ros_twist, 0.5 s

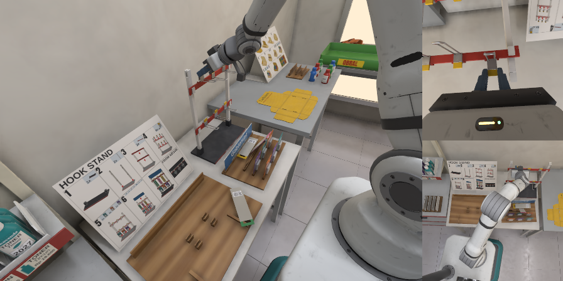R 698 -191 1130, 81 11 -57, -14 99 0, 21. Base. Camera 155 319 1415, 56 -53 -64, -73 -68 -8

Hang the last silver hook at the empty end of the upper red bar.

twist: {linear: {x: 0.018, y: 0.004, z: -0.019}, angular: {x: 0.01, y: 0.02, z: 0.00}}
gripper: {position: 0.017}
cmd_vel: {linear: {x: 0.000, y: 0.000}, angular: {z: 0.000}}
